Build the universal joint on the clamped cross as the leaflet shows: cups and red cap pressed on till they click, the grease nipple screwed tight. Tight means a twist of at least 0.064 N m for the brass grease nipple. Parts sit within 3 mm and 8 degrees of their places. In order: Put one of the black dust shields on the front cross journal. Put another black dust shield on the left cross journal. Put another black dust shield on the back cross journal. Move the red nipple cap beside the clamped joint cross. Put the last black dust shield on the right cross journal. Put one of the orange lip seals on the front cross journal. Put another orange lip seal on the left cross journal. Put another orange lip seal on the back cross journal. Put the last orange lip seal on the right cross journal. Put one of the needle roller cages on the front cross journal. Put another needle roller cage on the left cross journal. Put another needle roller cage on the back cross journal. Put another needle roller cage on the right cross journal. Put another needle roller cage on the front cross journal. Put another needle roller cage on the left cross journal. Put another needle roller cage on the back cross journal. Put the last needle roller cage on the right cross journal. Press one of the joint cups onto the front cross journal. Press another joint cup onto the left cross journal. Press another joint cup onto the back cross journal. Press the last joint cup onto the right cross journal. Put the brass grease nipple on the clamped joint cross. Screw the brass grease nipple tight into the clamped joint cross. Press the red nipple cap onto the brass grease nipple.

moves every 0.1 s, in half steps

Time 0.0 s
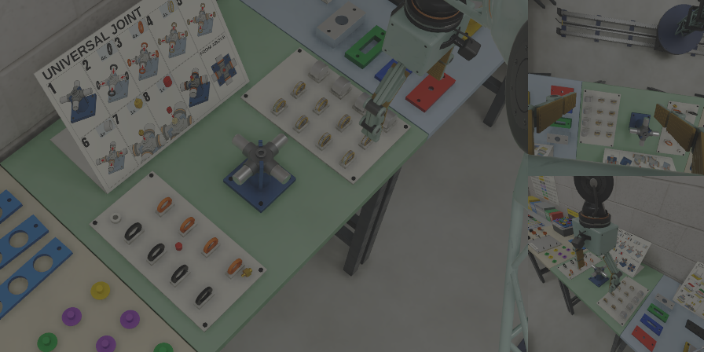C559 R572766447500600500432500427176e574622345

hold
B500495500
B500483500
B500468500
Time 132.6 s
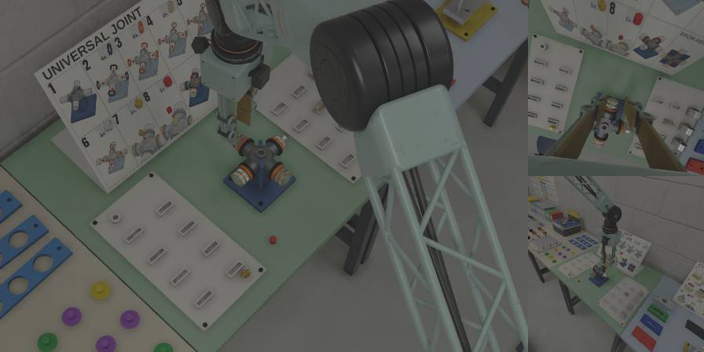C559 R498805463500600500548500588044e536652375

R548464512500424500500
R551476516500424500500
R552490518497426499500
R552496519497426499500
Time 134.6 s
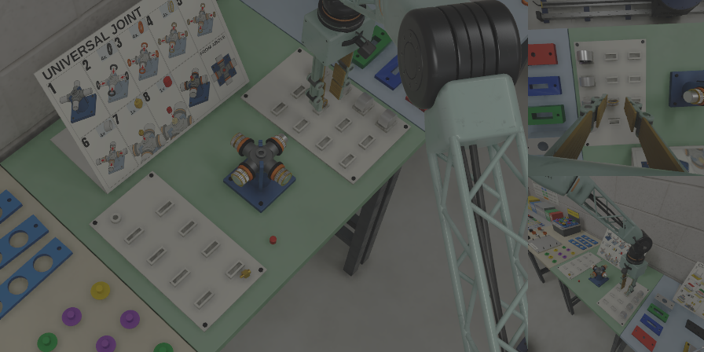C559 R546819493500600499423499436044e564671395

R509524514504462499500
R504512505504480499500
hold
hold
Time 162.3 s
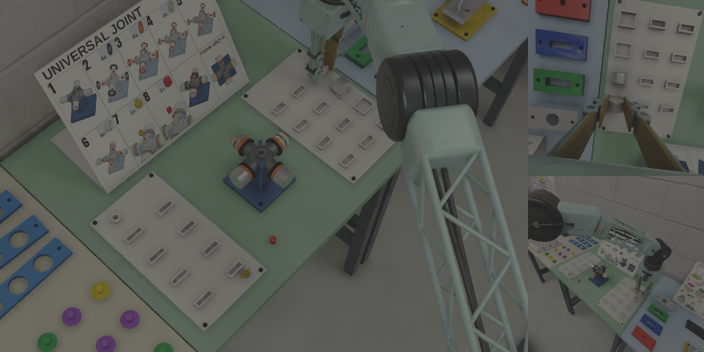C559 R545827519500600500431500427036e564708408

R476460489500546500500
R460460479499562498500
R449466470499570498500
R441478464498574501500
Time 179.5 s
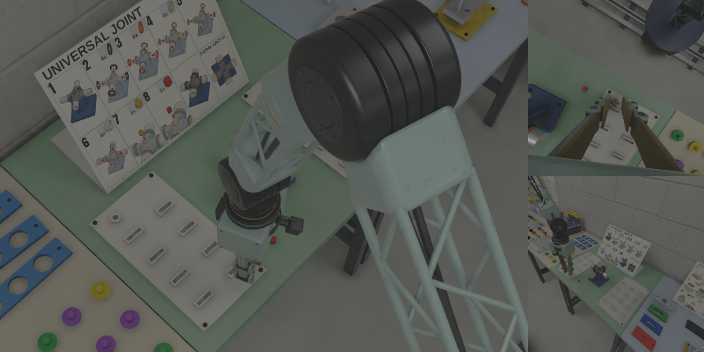C559 R505824394500600501463501407029e529631353

hold
R503512501500490500500
R504524501500480500500
R502530499500484500500
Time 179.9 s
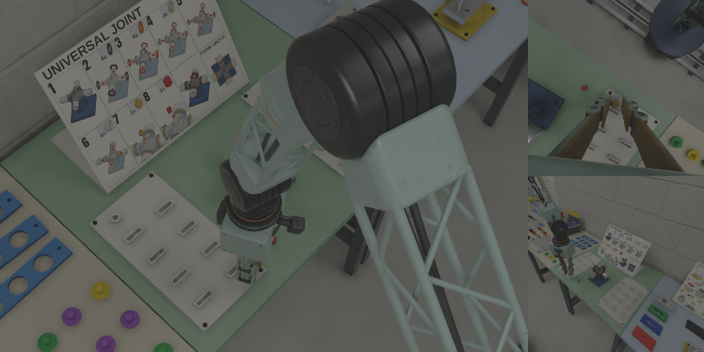C559 R505827394500600500471500404029e529632355

R500526500
R500516500500498500500
R500508500
hold
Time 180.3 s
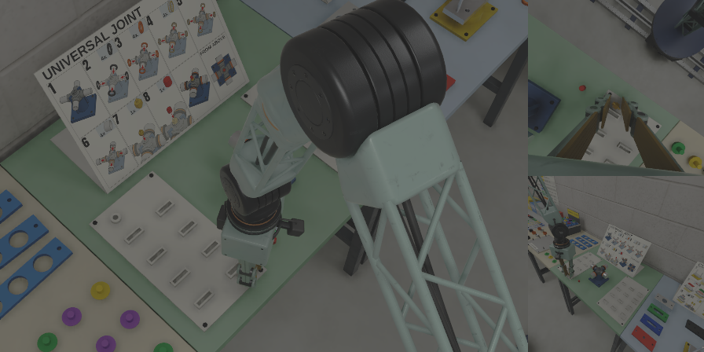C559 R505830394500600500473500404029e527635357

hold
R500502500500500500484
hold
hold
hold
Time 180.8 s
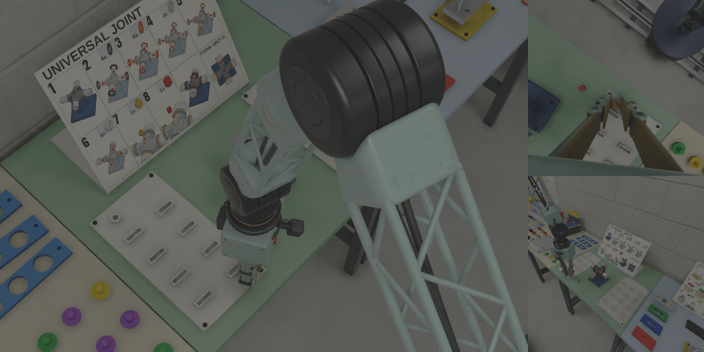C559 R505830394500600500473500404019e527636357

hold
hold
hold
hold
R500486500
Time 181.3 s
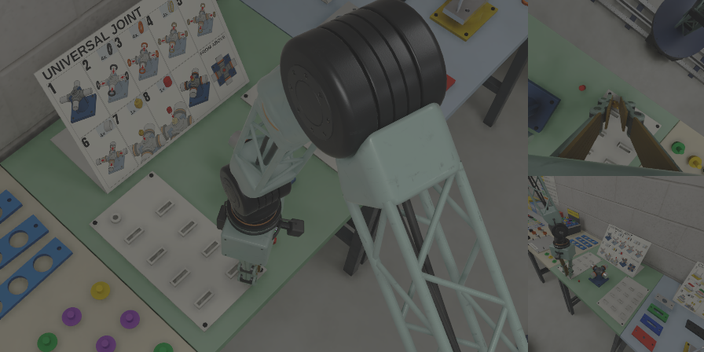C559 R505830394500600500473500404018e527635357

R499472504
R498466521
R498476542
R500490534
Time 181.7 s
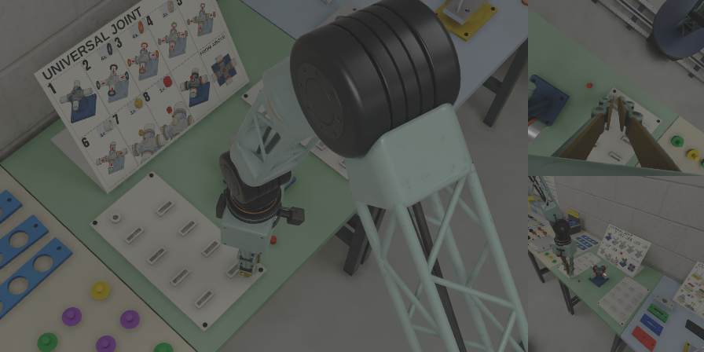C559 R505824398500600500473500404013e530632355

R500498513
R500500500
R500500500500500500513
R503500491500496500500
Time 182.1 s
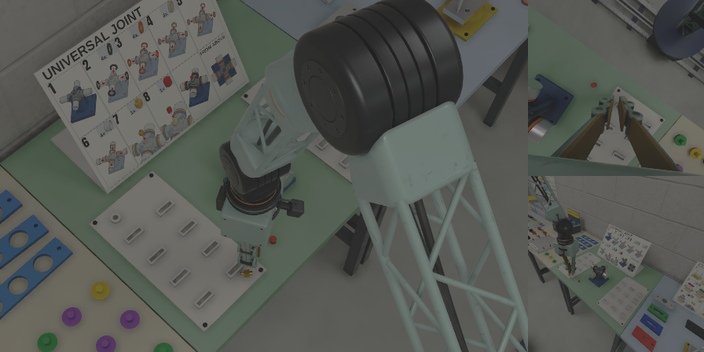C559 R505824400500600500473500404013e530633356

R506498479500488500500
R506498479502476499500
R503498489500466500500
R501506491500470500500
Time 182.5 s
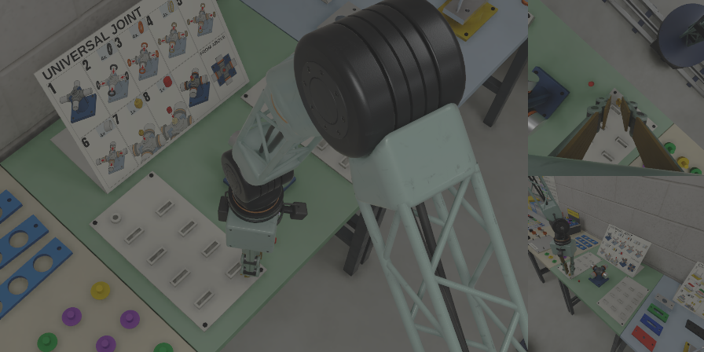C559 R506824396500600500488500401026e530631355

R504510486500482500500
R505510488500492500500
hold
R500500500
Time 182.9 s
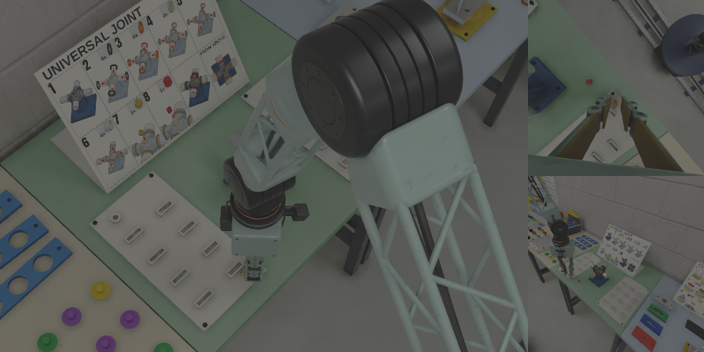C559 R507825395500600500497500400026e530632355

hold
hold
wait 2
R501500502
hold
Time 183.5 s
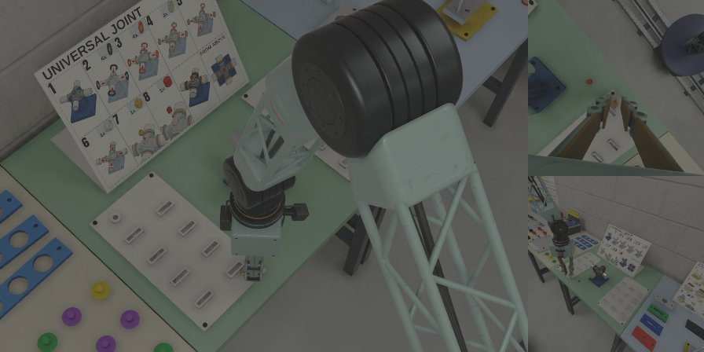C559 R506825395500600500497500400026e530632355

hold
hold
R499502498499498490500
R497504499498496480500
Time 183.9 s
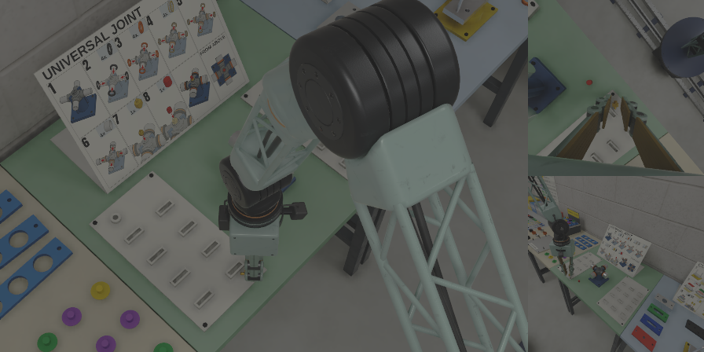C559 R507825395504600499498500400026e529632355

R494504500501496475500
R498504501501496475500
R498506501501498483500
R499514503
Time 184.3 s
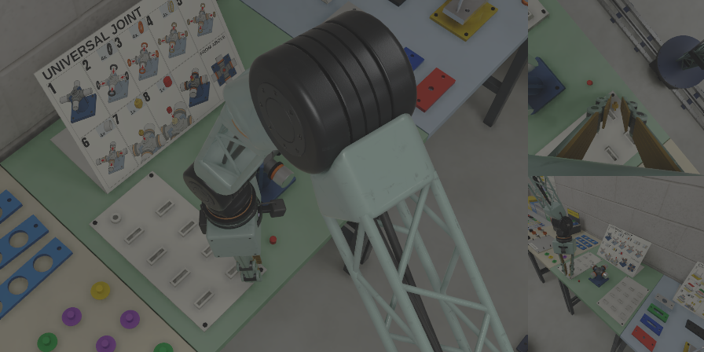C559 R506827395517599499499499400026e521636353

R502518499
R500518500
R500514500
R500508500
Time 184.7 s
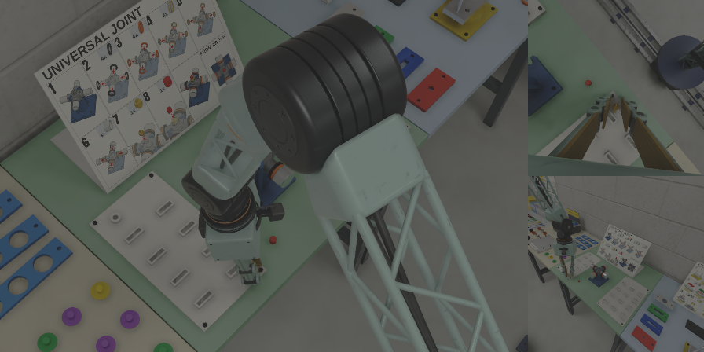C559 R506830395518598499499500400026e519639355

hold
R500502500
hold
R500500500500500500487
hold
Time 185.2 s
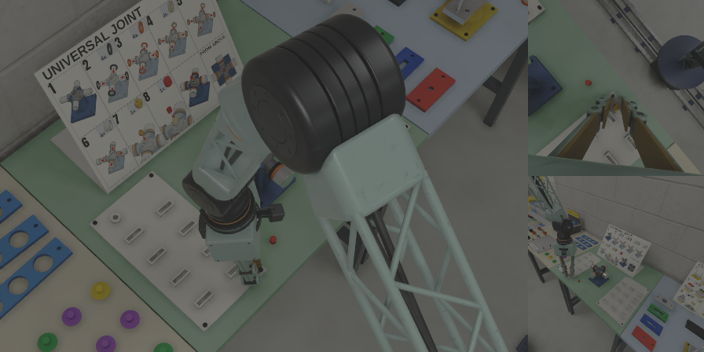C559 R506830395518598500500500400026e519639355

R500500500
hold
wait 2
R500486500
R499470504500498500500
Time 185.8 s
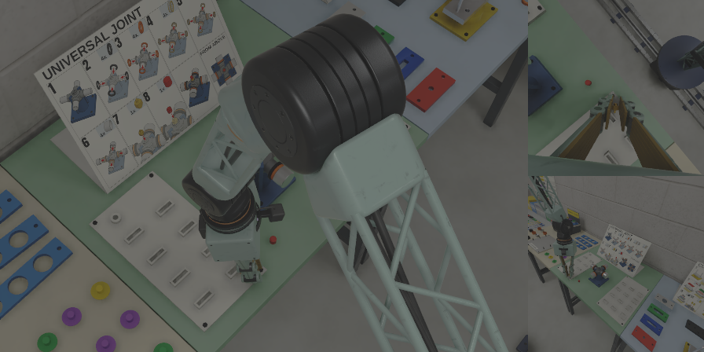C559 R506830395518598500500500400016e519639355

R500464521500490500500
R500474546500482500500
R496492575500476500500
R494504594500472500500
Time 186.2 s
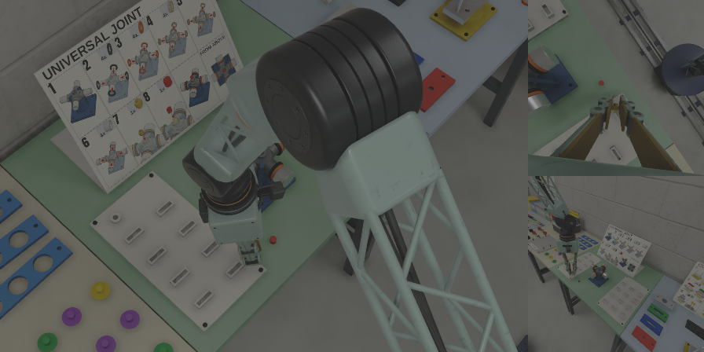C559 R505824403517599501511499401016e522637355

R495516592502472499500
R498520574504476499500
R498524549506484500500
R499522525506490500500
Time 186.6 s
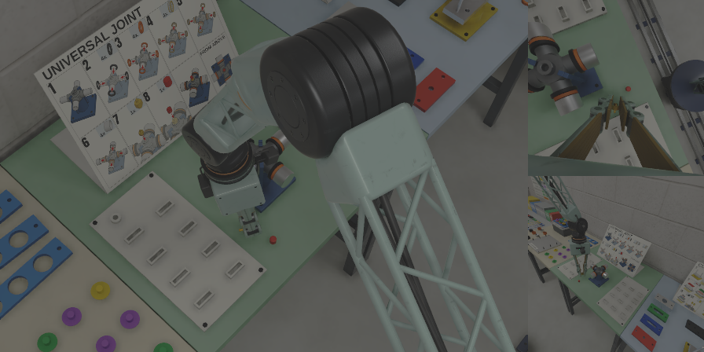C559 R505828419517598503527498404016e523645363

R500514508504494501500
hold
hold
R500500500
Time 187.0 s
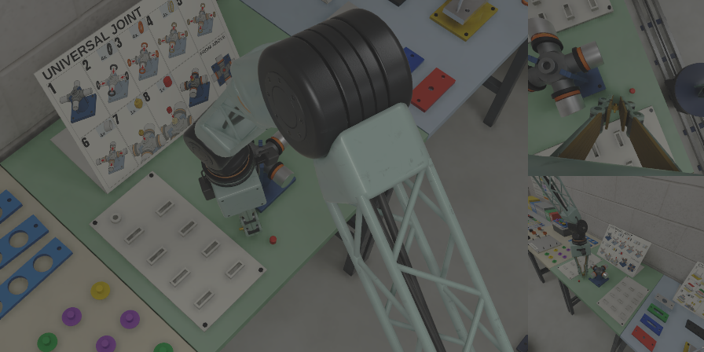C559 R505830420517598505530500405016e523646363

hold
R500506500
R500510500
R500510500501500502500
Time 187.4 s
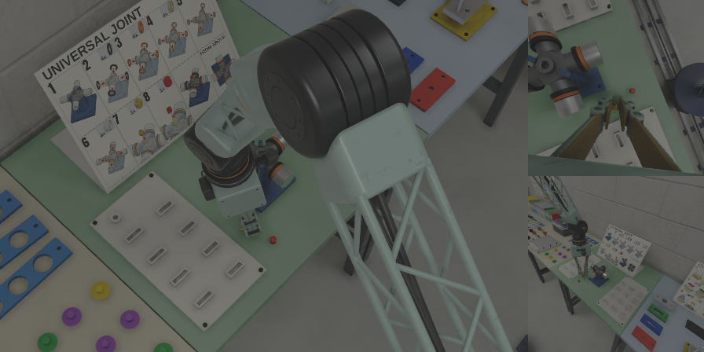C559 R505831420517598505530500405016e522646364

R500506500501500502516
R500504500
hold
hold
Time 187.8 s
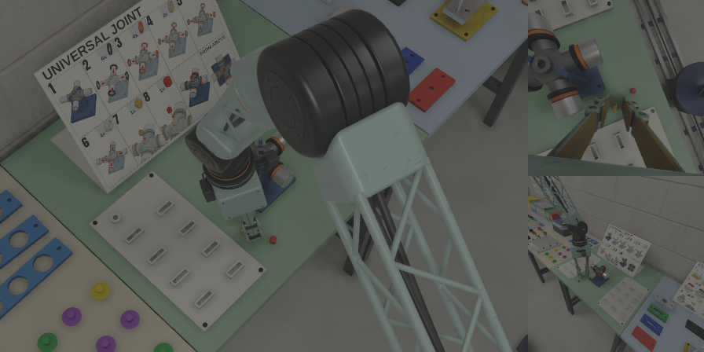C559 R505832420516599505530500405032e522647364

hold
hold
R497496499503500489500
R495492497506500479500
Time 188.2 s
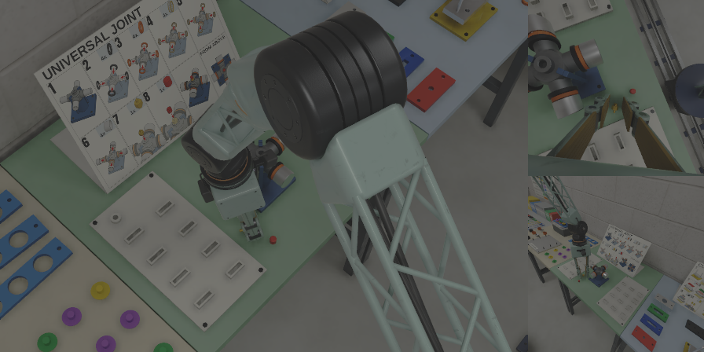C559 R505831420518598506530500405032e521647364

R489492497509500470500
R491492497512500465500
R489494497513500460500
R489496497514500458500
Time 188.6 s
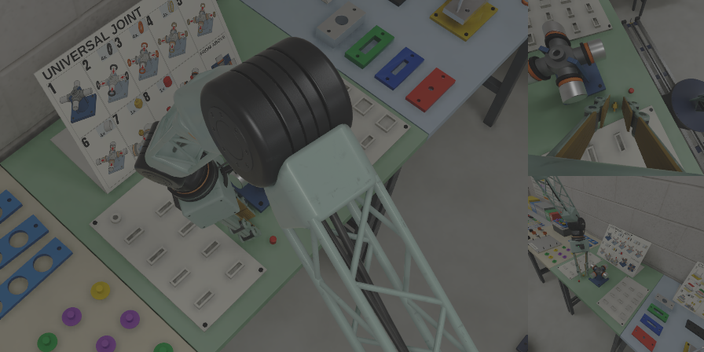C559 R503830419539591512529500404032e508653359

R489500497514500458500
R489502497514500458500
R491502497514500458500
R489506497514498458500
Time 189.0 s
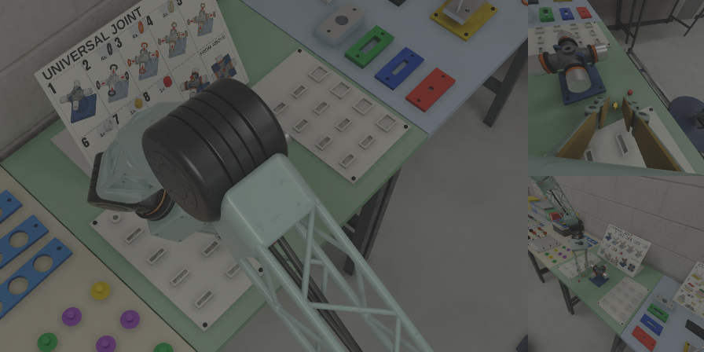C559 R501830419562577518528500404032e493666356

R491506497514498458500
R491504497513498462500
R495504497509500474500
hold
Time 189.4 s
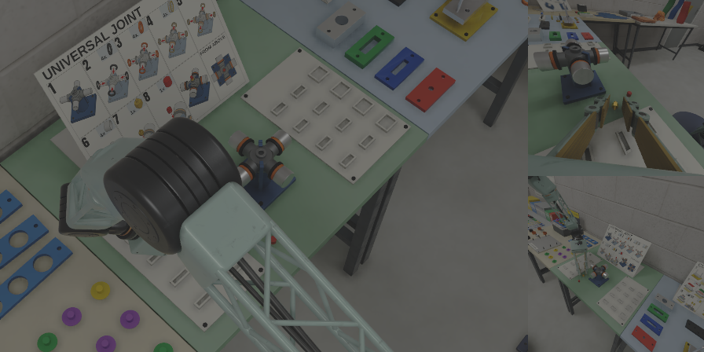C559 R499831418577559523528500404032e481682355

hold
hold
hold
R500500500
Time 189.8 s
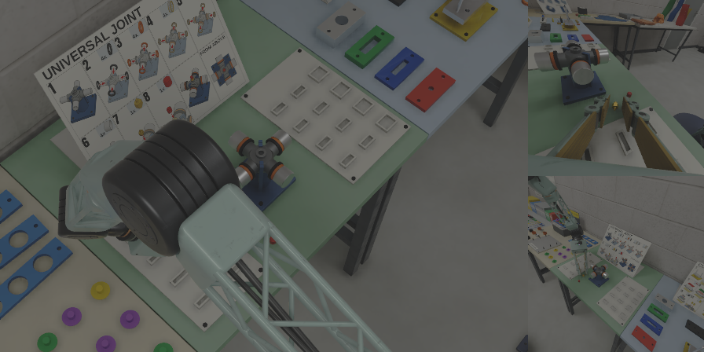C559 R499831418578558523529500404032e480683354

R500502500500498500500
R500504500
R500504500
R500506500
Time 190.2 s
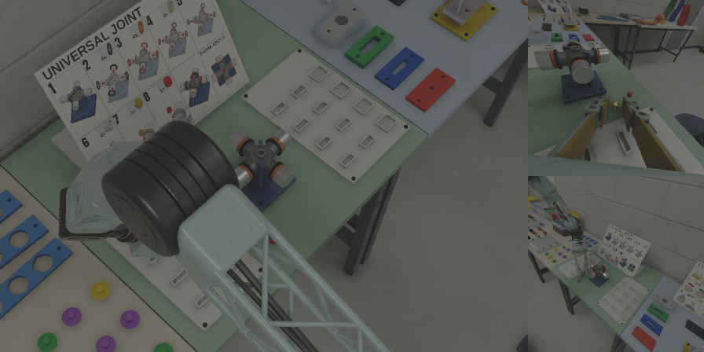C559 R499831418578558524529500404032e480683354

hold
R500504500
R500502500500498500480
hold
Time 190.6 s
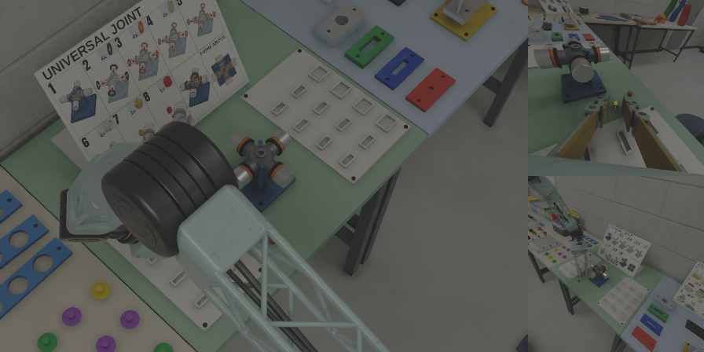C559 R499832418578557524530500405028e480684354

hold
hold
hold
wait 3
R500484500499500504500
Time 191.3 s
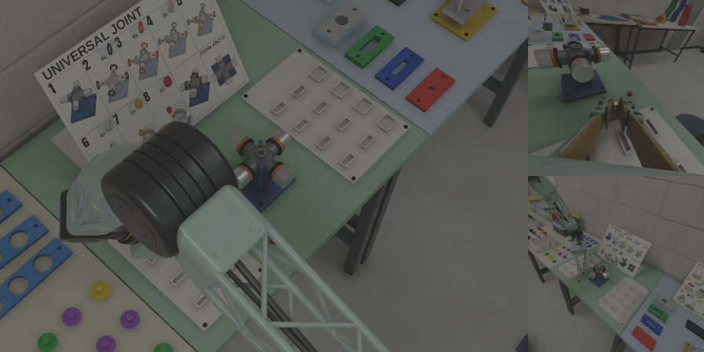C559 R499832418578558525530500405016e480684354

R503466503497498509500
R511444507493494519500
R518434511490492528500
R522432516487490533500
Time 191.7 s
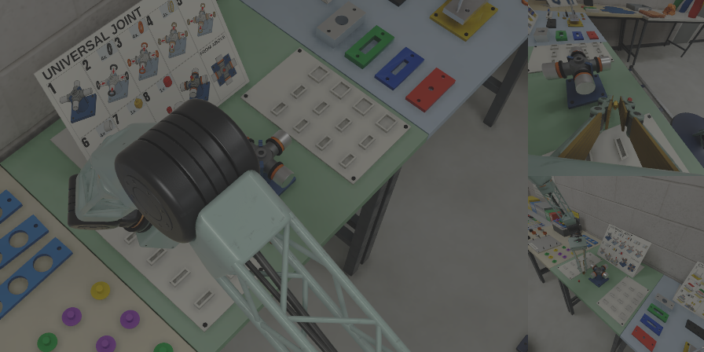C559 R500824419572564526534500406016e488667352

R523436520485490534500
R522442524485490534500
R522448524483492534500
R520454525483490533500
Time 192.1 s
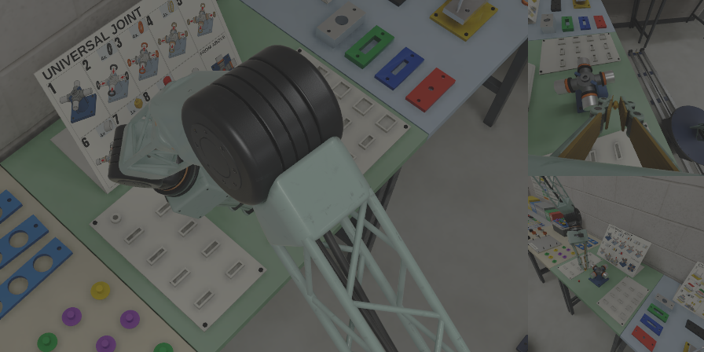C559 R506810424550583524542501409016e507644351

R518458526483490533500
R517462526483490533500
R519464528481490533500
R516470531480488531500
